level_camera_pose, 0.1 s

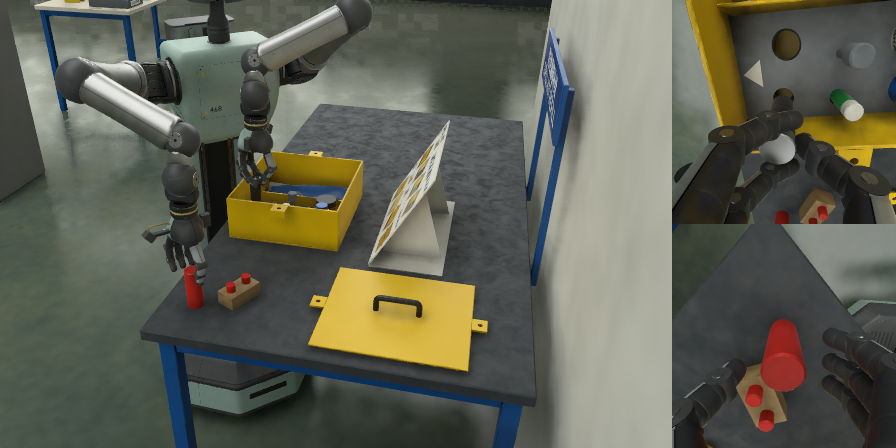R -324 813 1216, -1 100 0, -62 -1 79, 65, tips 0 -42 145, 23 40 147, 0 40 146, -23 40 146. L -207 743 1555, -3 100 -2, 93 2 -37, 24, tips 0 17 144, 23 6 142, 0 -25 147, -23 8 142. Base. Camera 912, 0 49 87, 100 -1 0
R419703554499600500438499579065t500500500i500500500m500500500r500500500 L448686639497600498593502463024t500500500i500500500m500500500r500500500 B500500500

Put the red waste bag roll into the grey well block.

R419705554499600500438499579065 L448689639497600498593502463009t500488495m500521492
